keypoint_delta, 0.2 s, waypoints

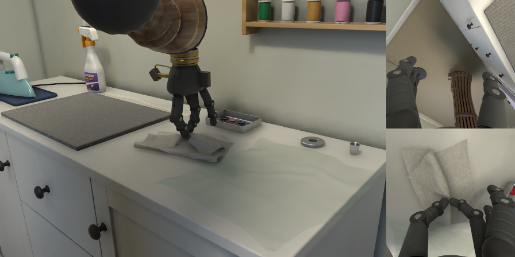R -22 280 768, 0 100 0, 51 0 86, 0, tips 0 -13 145, 23 78 145, 0 4 147, -23 78 145. L -695 85 863, 0 100 0, 100 0 3, 126, tips 0 76 145, 23 -74 147, 0 -74 147, -23 -74 147. Camera 314, -1 34 94, 100 4 0

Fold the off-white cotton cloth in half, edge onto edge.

R494501497t500507498i500500500m500489495r500500500 L500500500
